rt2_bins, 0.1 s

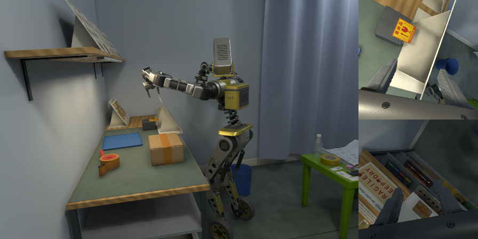R 500 -329 318, 37 -7 -93, -92 -18 -35, 54. L 563 200 320, 24 -43 -87, -49 -83 28, 70. Base. Camera -857 1497 556, 65 -72 -23, -75 -66 -6

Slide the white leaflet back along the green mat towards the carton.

0 129 128 128 128 128 128 130 128 129 128 128 128 128 93 133 128 121
